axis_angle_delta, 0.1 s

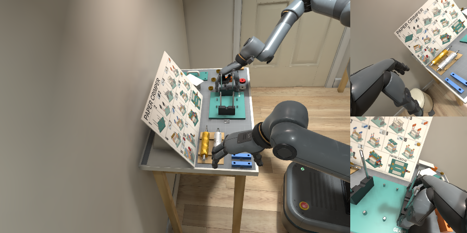R 591 -76 846, -3 34 -94, 100 3 -2, 52, tips 16 0 123, 28 93 125, 6 44 69, -13 41 61. L 479 427 998, 0 0 -100, -100 -1 0, 96, tips 17 13 122, 29 -106 123, 6 -107 125, -18 -107 121. Base. Camera 443 868 1609, 31 -65 -69, -94 -30 -14

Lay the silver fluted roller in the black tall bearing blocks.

right position: 0.0 -0.4 2.2; rotation: -0.05 -0.99 0.11 0.1; gripper: 5.2; thumb: 0.0 0.0 0.0; index: 0.0 0.0 0.0; middle: 0.0 0.0 0.5; ring: 0.0 -0.1 0.4
left position: 0.0 0.0 0.0
base: 0.0 0.0 0.0
